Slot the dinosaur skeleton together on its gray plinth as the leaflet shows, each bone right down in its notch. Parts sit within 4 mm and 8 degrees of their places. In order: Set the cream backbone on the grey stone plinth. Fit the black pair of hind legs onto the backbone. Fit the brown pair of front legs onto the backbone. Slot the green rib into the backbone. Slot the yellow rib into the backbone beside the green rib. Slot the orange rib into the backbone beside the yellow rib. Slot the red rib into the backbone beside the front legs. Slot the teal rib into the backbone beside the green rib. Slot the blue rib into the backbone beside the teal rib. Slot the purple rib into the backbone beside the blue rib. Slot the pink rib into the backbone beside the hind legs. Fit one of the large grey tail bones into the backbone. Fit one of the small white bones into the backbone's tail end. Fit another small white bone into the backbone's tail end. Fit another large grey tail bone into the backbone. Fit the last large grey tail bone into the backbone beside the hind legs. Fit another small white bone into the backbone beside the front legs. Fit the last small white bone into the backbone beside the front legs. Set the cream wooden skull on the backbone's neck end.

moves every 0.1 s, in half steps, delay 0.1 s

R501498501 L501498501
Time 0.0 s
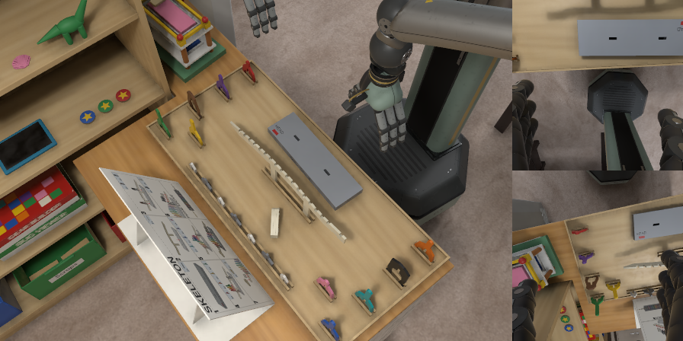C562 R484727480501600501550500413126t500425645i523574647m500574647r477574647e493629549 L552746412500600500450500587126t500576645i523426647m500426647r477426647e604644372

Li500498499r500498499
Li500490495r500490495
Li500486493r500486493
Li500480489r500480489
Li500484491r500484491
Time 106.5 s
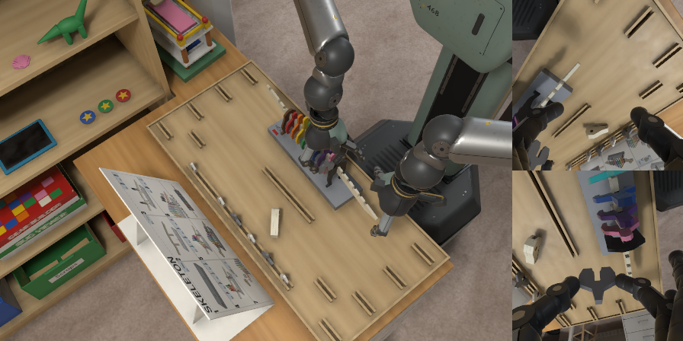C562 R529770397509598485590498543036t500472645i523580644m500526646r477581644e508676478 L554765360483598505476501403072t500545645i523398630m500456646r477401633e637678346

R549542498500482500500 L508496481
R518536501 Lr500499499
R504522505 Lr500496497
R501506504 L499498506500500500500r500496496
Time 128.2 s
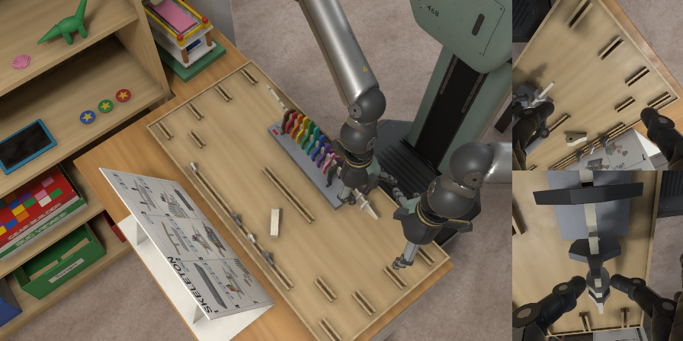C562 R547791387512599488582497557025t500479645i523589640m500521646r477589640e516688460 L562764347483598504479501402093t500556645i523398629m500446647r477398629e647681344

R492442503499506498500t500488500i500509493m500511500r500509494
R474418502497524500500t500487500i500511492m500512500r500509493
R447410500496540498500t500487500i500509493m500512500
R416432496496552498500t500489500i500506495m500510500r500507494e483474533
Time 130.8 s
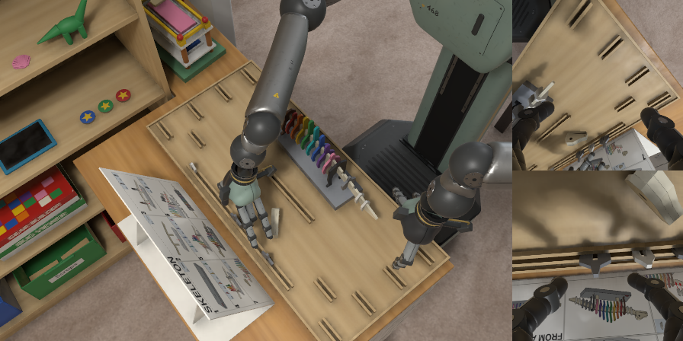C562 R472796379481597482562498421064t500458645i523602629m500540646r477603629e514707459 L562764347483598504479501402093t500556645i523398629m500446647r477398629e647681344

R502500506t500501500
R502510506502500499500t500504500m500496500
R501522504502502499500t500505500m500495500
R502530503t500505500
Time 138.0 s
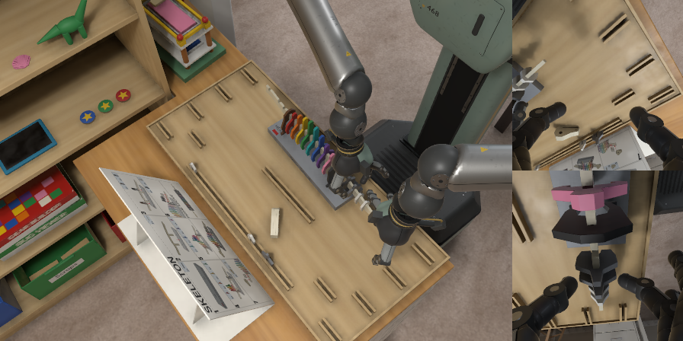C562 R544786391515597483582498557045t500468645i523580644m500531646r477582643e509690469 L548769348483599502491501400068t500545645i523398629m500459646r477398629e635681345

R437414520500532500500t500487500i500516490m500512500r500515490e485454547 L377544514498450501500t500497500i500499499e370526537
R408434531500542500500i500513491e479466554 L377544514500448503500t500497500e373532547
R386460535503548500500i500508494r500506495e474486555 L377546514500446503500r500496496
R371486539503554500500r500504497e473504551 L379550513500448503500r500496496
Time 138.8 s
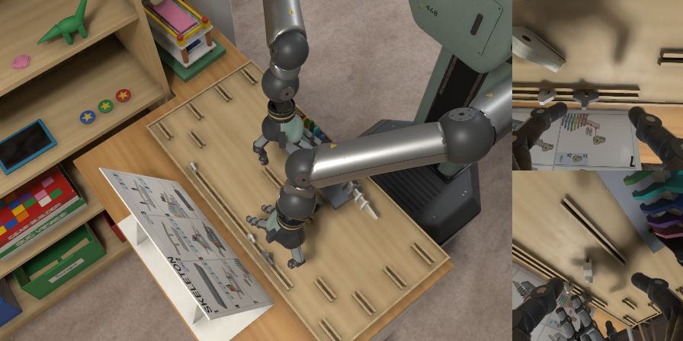C562 R499773403502598480600497492072t500454645i523601631m500544646r477601631e499683489 L497790351486599492558502418065t500543645i523397629m500460646r477401633e581699371

R378534535501560502500i500503497e487532510 L474524502r500496496
R379538533501558502500 L492514499
R382542533502554499500
R384546533502552499500
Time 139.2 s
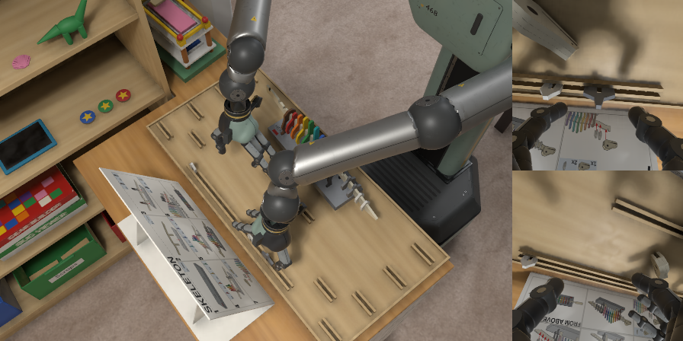C562 R471781410494598482586497450072t500454645i523600631m500544646r477602629e496690493 L491795351486599492561502421065t500543645i523397629m500460646r477402633e571708384

R389550532501548502500 Lr500496496
R405546527501538502500
R423542521501528502500
R450536513500516503500
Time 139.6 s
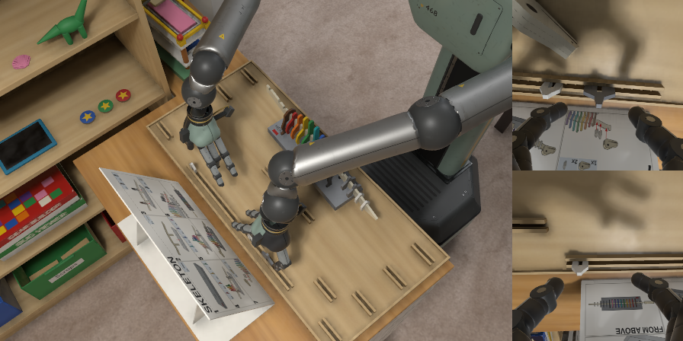C562 R448791417490599487565497425072t500454645i523600631m500544646r477602629e496700488 L491795351485599491561502421065t500543645i523397629m500460646r477402633e572708384

R473528508 Lr500496496
R491516505
hold
hold
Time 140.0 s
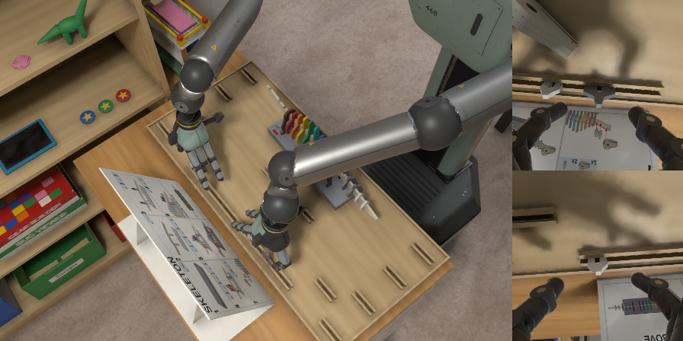C562 R442797418488598487562497422072t500454645i523600631m500544646r477602629e497705483 L491795351485599491561502421065t500543645i523397629m500460646r477402633e572708383

Lr500496496
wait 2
R506498501 L510498503
R507498500
L511498501r500496496
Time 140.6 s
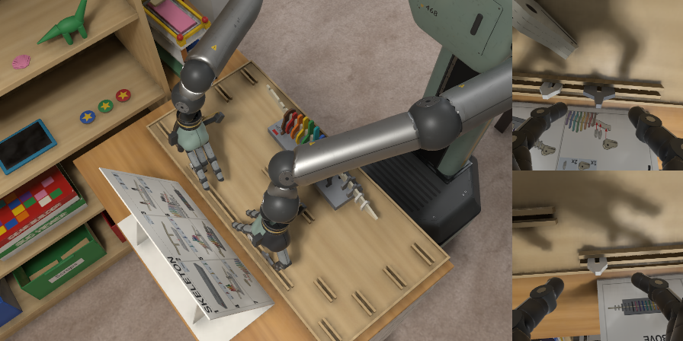C562 R442797418488598487562497422072t500454645i523600631m500544646r477602629e497705484 L491795351485599491561502421065t500543645i523397629m500460646r477403634e572707383

L508498501
hold
hold
L506512501t500499500m500502500r500495495
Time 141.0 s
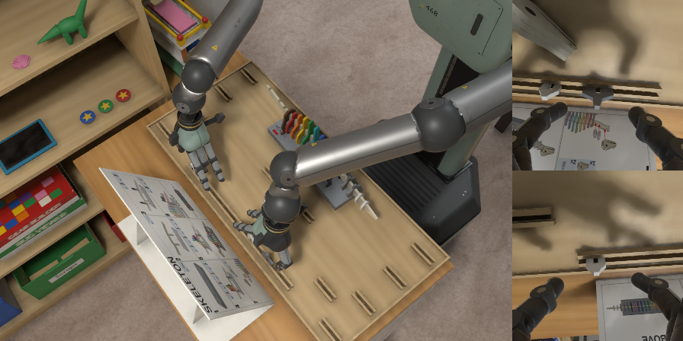C562 R442797418488598487562497422072t500454645i523600631m500544646r477602629e497705484 L492795351485599491561502421065t500543645i523397629m500460646r477403634e572707382

L506524501t500495500m500505500
L506532501
L506530501m500505500
L507524502t500495500m500505500
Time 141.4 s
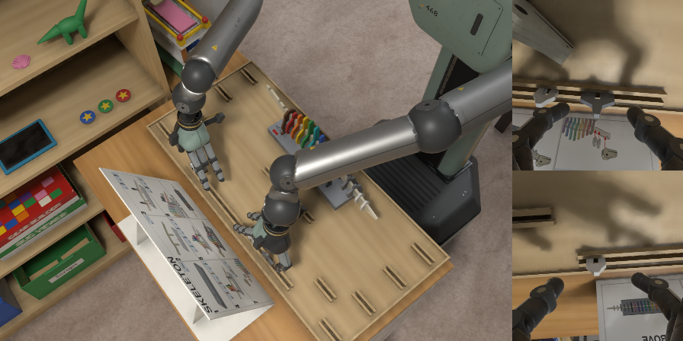C562 R442797418488598487562497422072t500454645i523600631m500544646r477602629e497705484 L492800351485599491561502421059t500540645i523397629m500463646r477403634e572711383

L507516502t500495500m500505500
L507506502t500495500m500505500
Lt500495500m500505500
Lt500495500m500505500
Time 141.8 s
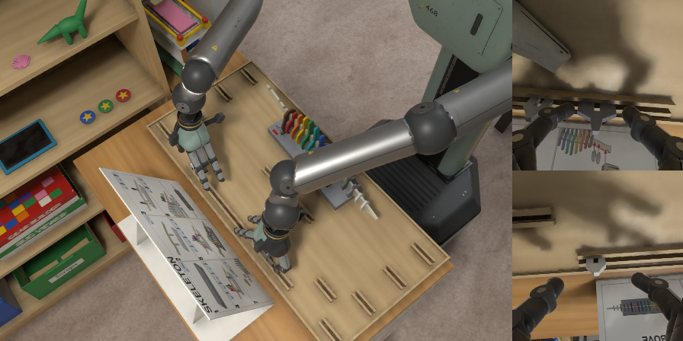C562 R442797418488598487562497422072t500454645i523600631m500544646r477602629e497705484 L492804351485599491561502420050t500535645i523397629m500468647r477403634e571714384

Lt500494500m500505500
Lt500494500m500505500
Lt500494500m500505500
L507494502t500497499i500501501m500505499
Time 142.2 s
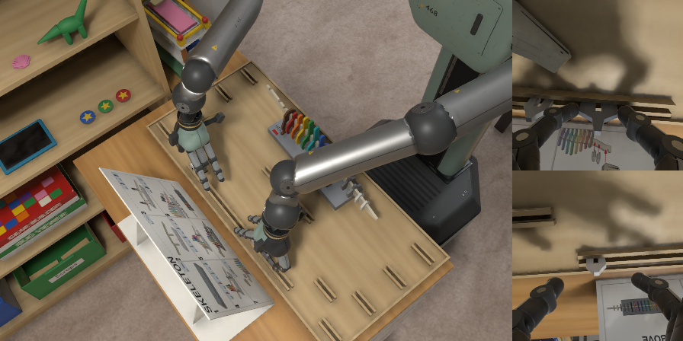C562 R442797418488598487562497422072t500454645i523600631m500544646r477602629e497705484 L492804351485599491561502421040t500530645i523397629m500473647r477402634e571713384

L512476506t500492497i500505504m500513496r500498498
L520456513500502500500t500488496i500506505m500520493r500501501
R507496502 L535444526500518500500t500487496i500506505m500520493r500504503e539452445
L549442541500536500500t500487496i500506505m500521493r500505503e554456429
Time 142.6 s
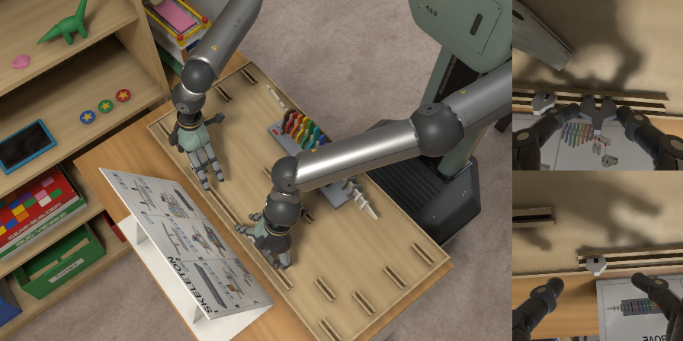C562 R442797418488598487562497422072t500454645i523600631m500544646r477602629e497705484 L493799352485599491560502420037t500529645i523401632m500474646r477404635e574709380

L555442546500548500500i500506505m500520494r500505504e559460432
L560444552500558500500i500507505r500506504e556458445
L561448557502564499500i500507504r500507504e553454457
L562452558502566499500i500507504r500505503
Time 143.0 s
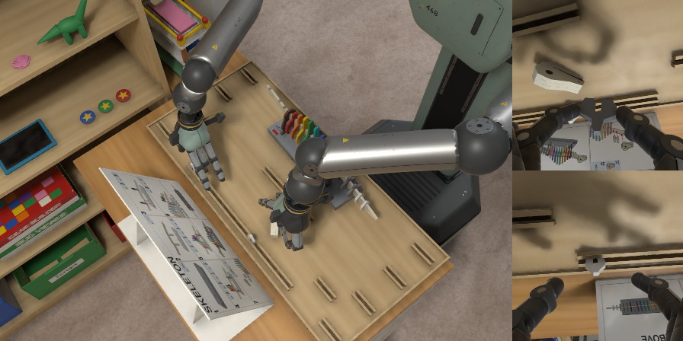C562 R442797418488598487562497422072t500454645i523600631m500544646r477602629e497705484 L503787362483598496530501405037t500528645i523407637m500474646r477409639e588698364

L560456555502566499500i500507504r500504502
L559460553502566499500i500507504r500505502
L561462556502566499500i500507504r500504502
L562466558500566497500r500504502
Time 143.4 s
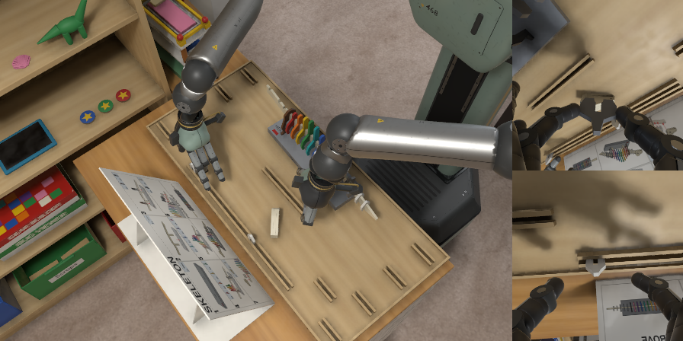C562 R442797418488598487562497422072t500454645i523600631m500544646r477602629e497705484 L516777374483598504481501402037t500528645i523416642m500474646r477416642e599689357

L565470561500566497500i500503501r500504502e526468495
L568474566502566499500e525470496
L570488565502562499500
L562512558502550499500i500501500
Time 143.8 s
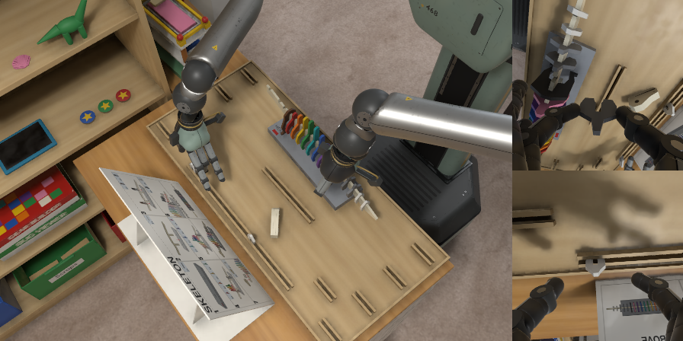C562 R442797418488598487562497422072t500454645i523600631m500544646r477602629e497705484 L530771388487598512436501423037t500528645i523421645m500474646r477421645e606682355

L547530545502536499500
L524536522502516499500e494526495
L509530508e492526496
Le492518499
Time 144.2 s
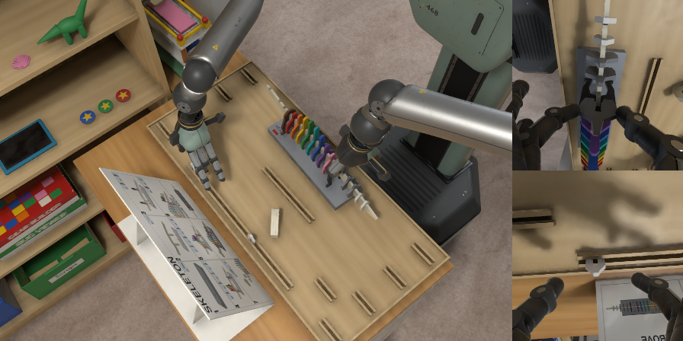C562 R443797418488598487562497422072t500454645i523600631m500544646r477602629e497705484 L539776397491598515418501443037t500528645i523422645m500474646r477422645e608684353

hold
L503498500500500500500
hold
hold
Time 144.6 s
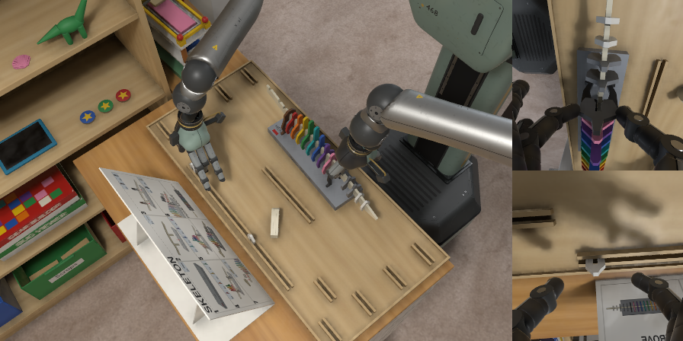C562 R443797418488598487562497422072t500454645i523600631m500544646r477602629e497705484 L539778397492598515418502443037t500528645i523422645m500474646r477422645e608686353

hold
hold
L498498501
L497498502
hold
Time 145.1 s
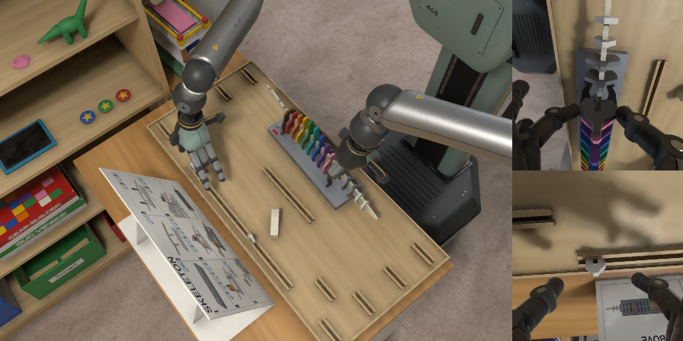C562 R443797418488598487562497422072t500454645i523600631m500544646r477602629e497705484 L539778397492598515418502443037t500528645i523422645m500474646r477422645e607686353

hold
Rt500501500i500502498m500499500
R501500502500502500500t500504500m500496500 L503500500499500498500
R501504502t500505500m500495500 L502504499496502498500
R504508502t500505500m500495500 L502508499
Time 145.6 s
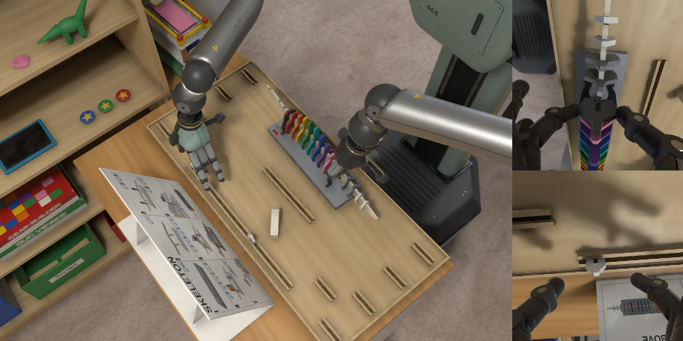C562 R442797418488598487562497421069t500456645i523600632m500542646r477602629e497706483 L539778397492599515418502443037t500528645i523422645m500474646r477422645e607686353

R504510502t500505500i500503497m500495500 L503510500
R504508502t500505500m500495500 L503510500
R504506502t500505500m500495500 L503508500
R502508503t500505500m500495500 L501508502
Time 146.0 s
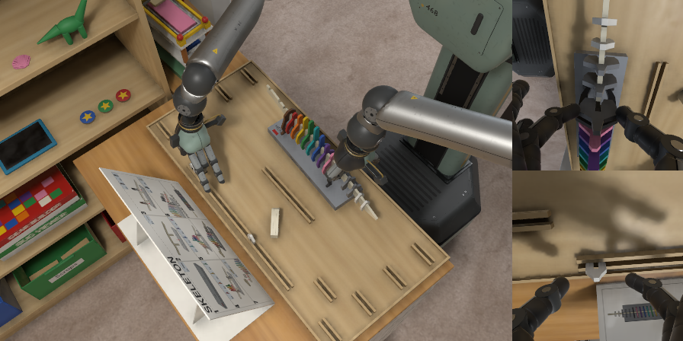C562 R442799418488598487562497421058t500461645i523599632m500537646r477602629e497707483 L539780397493599514417502444037t500528645i523422645m500474646r477422645e606686354

R501508502500502500500t500505500m500495500 L502510503
R501508502t500505500m500495500 L501510502
R504508502t500505500m500496500 L503508500
R505508504t500505500m500495500 L503508500
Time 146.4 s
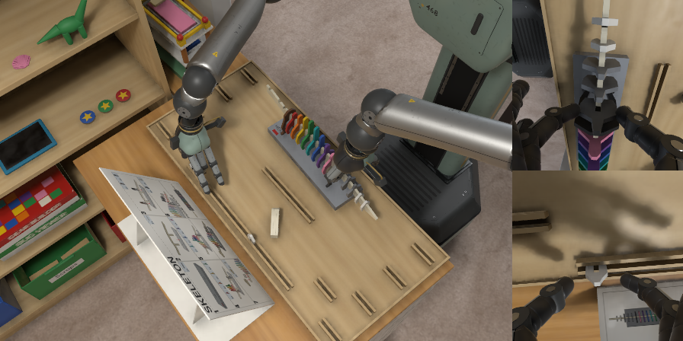C562 R442802418488598487561497421048t500466645i523599632m500531646r477602629e498708482 L539783397493599514417502444037t500528645i523422645m500474646r477422645e605688354

R504508502t500505500m500496500 L501508502
R502508503t500505500m500496500 L501508502
R504508502t500505500m500496500 L501510502
R502504503t500505500m500496500 L501510502
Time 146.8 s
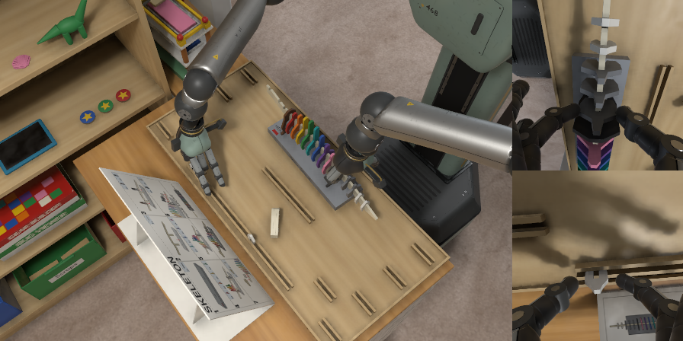C562 R442804418488598487561497421038t500471645i523599632m500527646r477602629e498710482 L539785397493599514417502444037t500528645i523422645m500474646r477422645e605689353

Rt500505500m500496500 L502510503
Rt500505500m500496500 L503506500
R504498502t500505500m500496500 L503502500
Rt500505500m500496500
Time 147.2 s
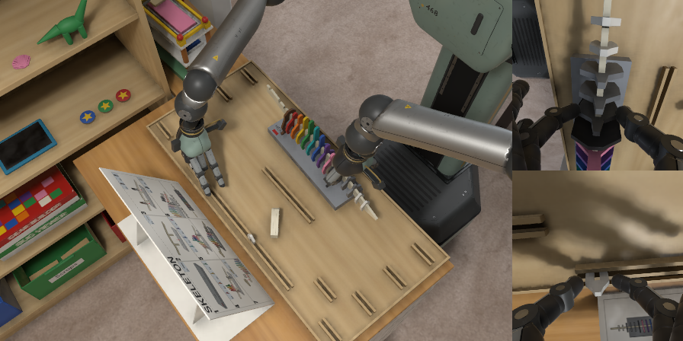C562 R442805418488598487561497421028t500476645i523599632m500522646r477602629e498710482 L539787397493599514417502444037t500528645i523422645m500474646r477422645e604690353

Rt500505500m500496500
Rt500505500m500496500 Lt500488497r500501500
R505484504t500503499m500495499 Lt500494499m500510498
R508460504t500507497i500501499m500488495r500496504 L503498500501500502500t500501500m500500501r500499500
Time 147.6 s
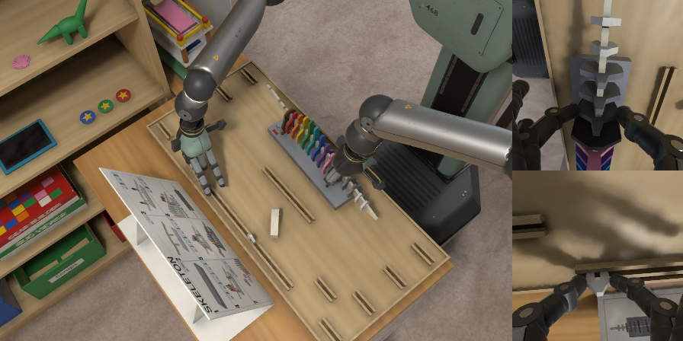C562 R442804418488598487561497421023t500480645i523599632m500520647r477602629e498710482 L539787397493599514417502444037t500528645i523422645m500474646r477422645e604690353

R528440514502484499500t500511495i500497502m500481492r500494505 Lm500499500r500499500
R556426530502462499500i500495504m500481492 Lt500501500
R572428541500448500500t500512496i500494504m500481493r500494505 Lt500501500m500500499
R580436545500440500500t500508497i500496503m500491497r500494505 Lt500502500i500498499m500499500r500499499
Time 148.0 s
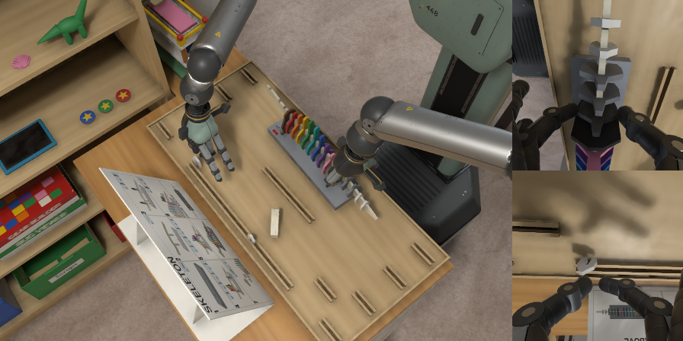C562 R450791422490598486574498433000t500487642i523593637m500505641r477597634e494701492 L539787397492599515417502444040t500530645i523422645m500472647r477421645e605691353

R581450543502438499500t500506499m500495500r500493505 L501480502t500506500i500495498m500494500r500496498
R579456540500436497500t500495503i500513489m500509506r500507494 L500454500499498498500t500510500i500488494m500491500r500486492
R579462540500436497500t500498504i500514489m500506506 L491422495499482498500t500511500i500486492m500489500r500484491e506456511
R579464540502436499500t500499503m500504505 L476398485500460500500t500512500i500487492m500488500r500485490e511450511
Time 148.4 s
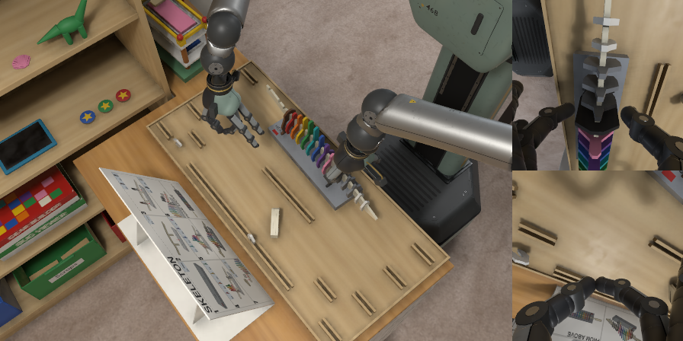C562 R467781431498598482596498474000t500488643i523593637m500506644r477595636e491691510 L538780397493599514419502442052t500536645i523415641m500466647r477414641e605688353

R580468542502436499500t500502502m500499502r500505496 L454402473502444503500t500509500i500488491m500491500r500489492e503462513
R582470541502436499500t500504500m500495500 L431436460502438503500i500490493m500494500r500495496e481484517
R587476544502436499500t500505500m500495500 L415474452502436503500i500492494e461502522
R588482546502438499500t500505500 L411506450502434503500r500496496e453518524
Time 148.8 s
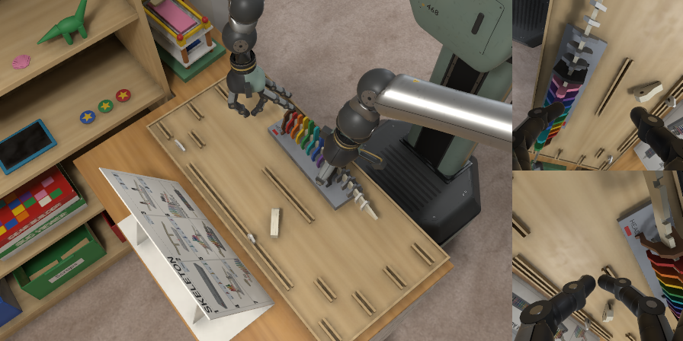C562 R484774440506599484598498521000t500489645i523602630m500507647r477602629e492686521 L526763390486598511449502414072t500545645i523400631m500456647r477401633e606680356

R587494544500446497500t500504498m500494497 L415528452501434504500r500497497
R580506539500456497500t500509496i500497503m500485493r500497502 L419540454499434506500r500497497
R556518527500472500500i500492507m500486493r500492507 L420550455499434506500
R528526514t500504499m500494498r500492507 L424556457499434506500
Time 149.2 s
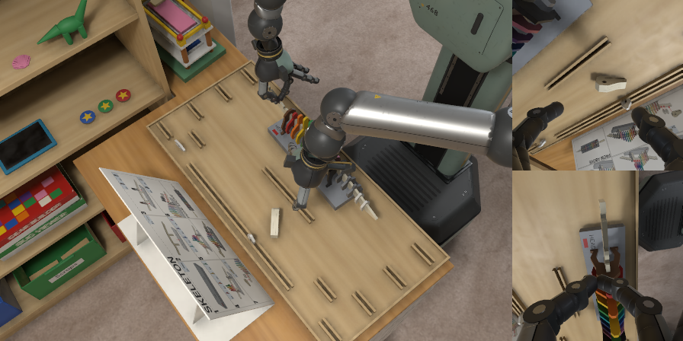C562 R502774449512598487583498556000t500492645i523601630m500505647r477599632e493684530 L507769379480598503497503400073t500546645i523397629m500456647r477401633e595686361

R511524504i500494505r500496503 L424564457498434507500
Rt500503499i500498502m500495498r500499500 L421572457498434507500
Rr500502498 L428574459496440505500
Ri500501499r500504497 L442570467496452505500
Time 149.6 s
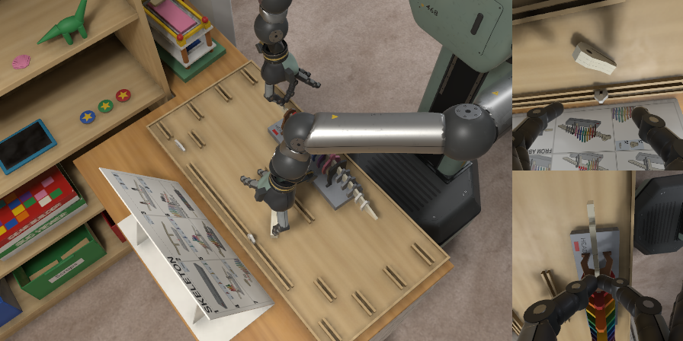C562 R504778450512598487582497557000t500492645i523594636m500505647r477591639e493686531 L490784369478597492545503411073t500546645i523397629m500456647r477401632e581697372

Rt500503498 L457558477496470505500e447556579
L476544485497488502500e464542565
R504498499m500495497 L491526492e479530541
Rt500502499 L500510497
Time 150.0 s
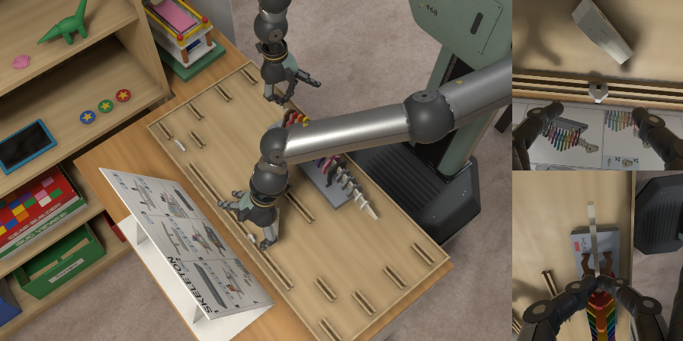C562 R504778450512598487582497557000t500491645i523593637m500505647r477593637e493686531 L482796364479597487561502421073t500546645i523397629m500456647r477401632e569709387

hold
Rt500502499
Rm500496498
hold
hold
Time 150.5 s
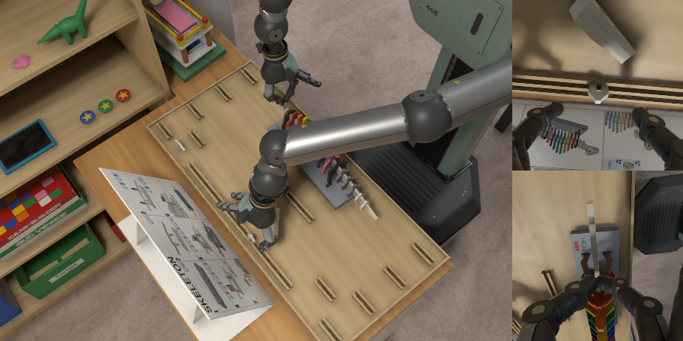C562 R504778450512598487582497557000t500491645i523593637m500505646r477594637e493686531 L481796364478597486561502421073t500546645i523397629m500456647r477401632e569710389

R502498499 L508498501
hold
L508498501
hold
hold
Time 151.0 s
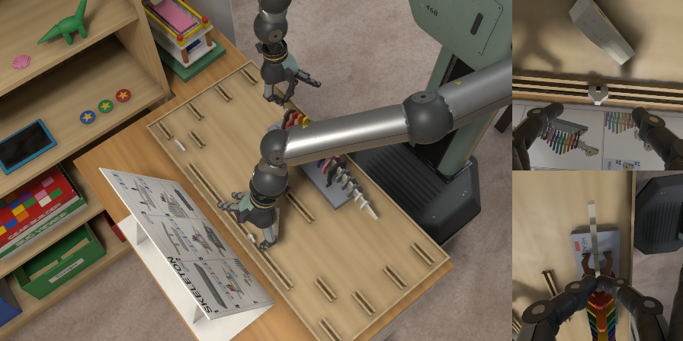C562 R503778450512598487582497557000t500491645i523593637m500505646r477594637e493686530 L482796364478597486561502420073t500546645i523397629m500456647r477401632e569710388

L504508499t500498500m500502500
L506520498t500495500m500505500
L507528500502500499500
L506528501t500495500m500505500
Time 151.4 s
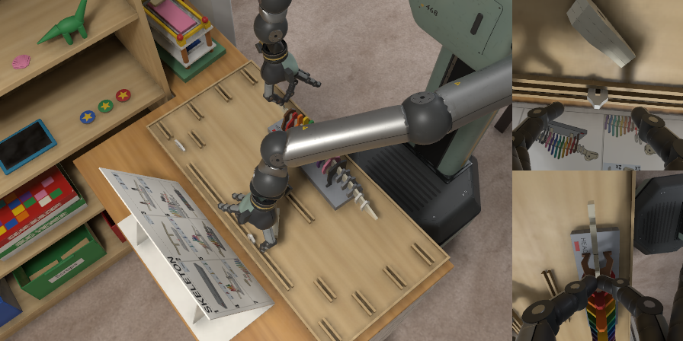C562 R503778450512598487582497557000t500491645i523593637m500505646r477594637e493686530 L482798364478597486561502420071t500545645i523397629m500457647r477401632e569711388

L505522504t500495500m500505500
L506514501t500495500m500505500
Lt500495500m500505500
L506500501t500495500m500505500
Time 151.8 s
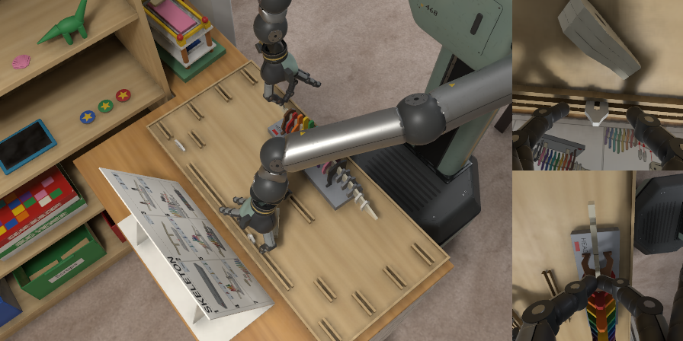C562 R503778450512598487582497557000t500491645i523593637m500505646r477594637e493686530 L482804364479597487561502421059t500540645i523397629m500463647r477401632e568715391

Rt500501498 Lt500495500m500505500
Rm500497498 Lt500495500m500505500
Lt500495500m500505500
Rt500502499 Lt500495500m500505500
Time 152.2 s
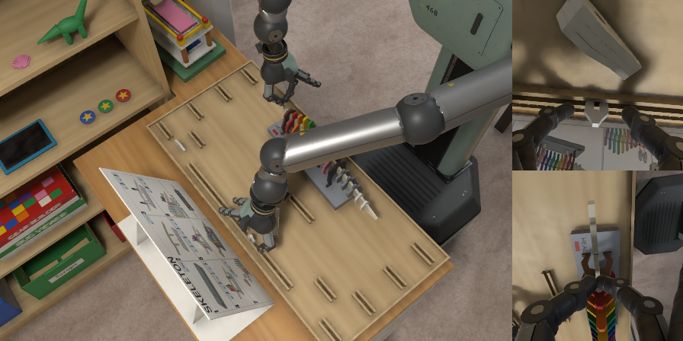C562 R503778450512598487582497557000t500490644i523593637m500505646r477594637e493686530 L482804364479597487561502421049t500535645i523397629m500468647r477401632e568716391

Rm500497499 Lt500495500m500506500
Lt500495500m500506500
Lt500495500m500506500
Lt500495500m500506500
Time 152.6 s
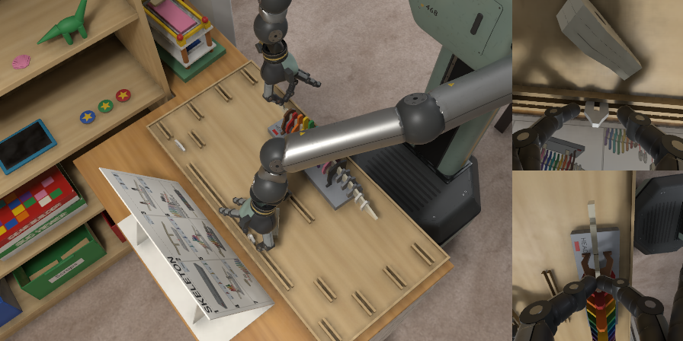C562 R503778450512598487582497557000t500490644i523593637m500505646r477594637e493686530 L482804364479597487561502421038t500530645i523397629m500474647r477401632e568716391

Lt500495500m500506500
Lt500495500m500506500
Lt500495500m500506500
R498496504t500501500i500504497r500503498 L507492502t500495500m500506500
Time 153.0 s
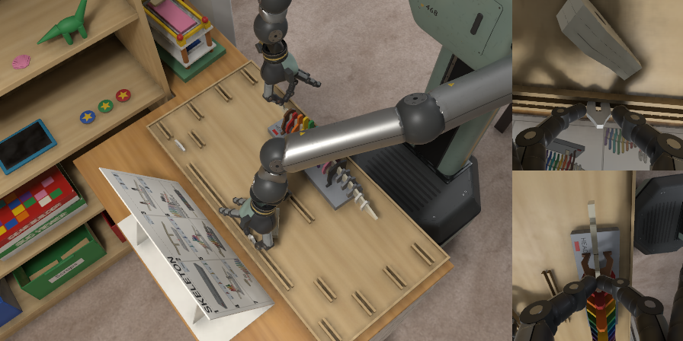C562 R503778450512598487582497557000t500490644i523593637m500505646r477594637e493686530 L482804364479597487561502421026t500524645i523397629m500481647r477401632e568716391

R478490514500504500500t500492501m500508501r500504497 L508470504t500497499m500506498
R455482530500514500500t500477502i500507494m500526502 L510448513500504500500t500493497i500503502m500513494r500499499
R428472548500534500500t500469501i500507494m500536501r500505496 L515426536500520500500t500488496i500506505m500520491r500503502
R409466559498550501500t500472500i500507494m500530500r500504496e515500562 L523416566500538500500t500487495i500506505r500506504
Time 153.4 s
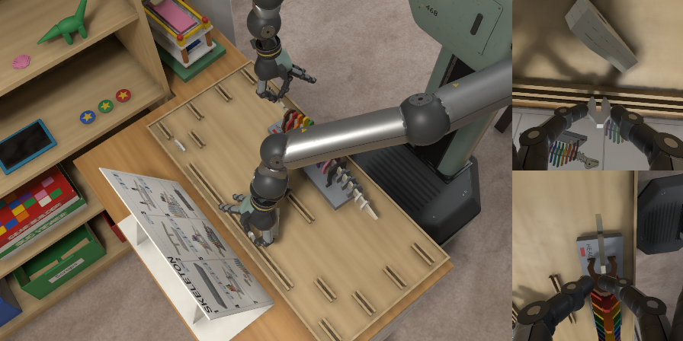C562 R498776453512598487585497553010t500484645i523596635m500512647r477597634e493687535 L482798365479597487560502420022t500523645i523398630m500483647r477401632e569711388

R402462563500560503500i500507494r500504496 L526418586501550502500t500486495i500506505m500519492r500506504
R407464559501560504500t500491499i500504496m500507499r500504496 L529430596501556502500i500506505r500503502
R418468551500550503500i500502498r500504496 L530442601500558500500i500507505r500501500
R432472542500536503500r500504496 L529452604502560499500t500487496i500507505r500499499
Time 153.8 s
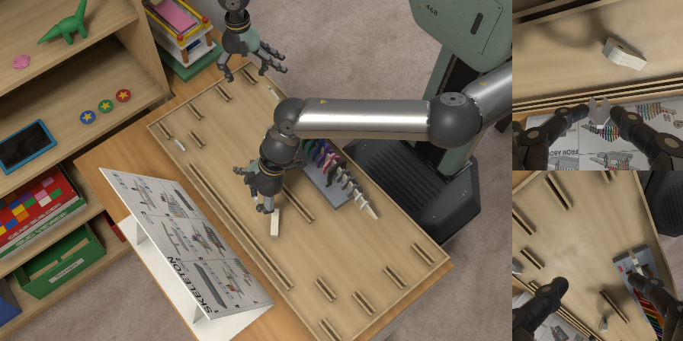C562 R477769466504598483599498514065t500458645i523602630m500541647r477598633e497687548 L486781383474597495529502404021t500522645i523405636m500484646r477412641e577697377

R449480532501520502500m500499500 L528458602502562499500
R467486520501508502500m500499500 L528460605502564499500i500504503r500497498
R487492510t500501500 L529466606502564499500
R500496503 L529472606502562499500i500501500
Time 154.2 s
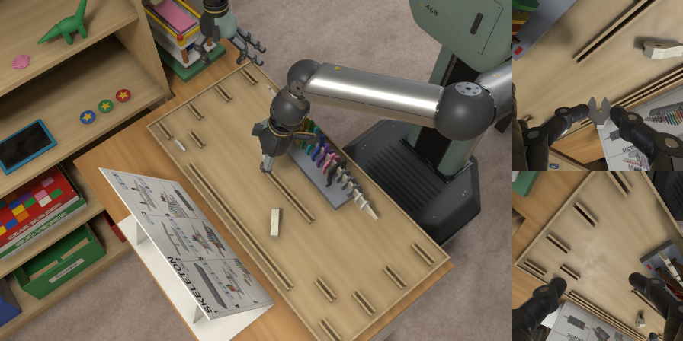C562 R464764473500598482600499496067t500457645i523602629m500541647r477598634e498688551 L492772406475597507482502402021t500522645i523412640m500484646r477415643e578689377

Rr500504496 L528478609503560500500i500499499
L529484614503560500500
L529492616500558500500
L527506608500550500500
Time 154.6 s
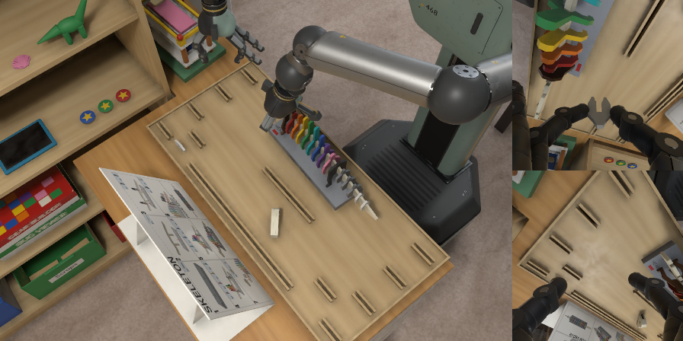C562 R464764474500598482600499496066t500458645i523602629m500541647r477597634e498688551 L497767430481597518440503420021t500522645i523416643m500484646r477415642e576685384

Rr500504497 L524524590503540500500
L519536564503528500500
L512538531
Rr500504496 L506532511500504500500
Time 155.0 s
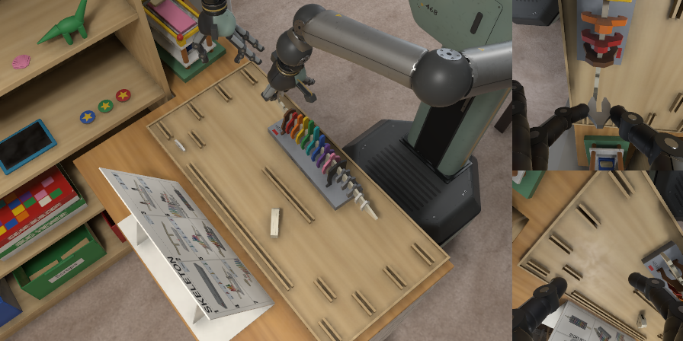C562 R464764474500598482600499496066t500458645i523602629m500541647r477598633e498687551 L501772450487597523418503442021t500522645i523416643m500484646r477415642e571686392

L504516502
Rr500504497
hold
hold
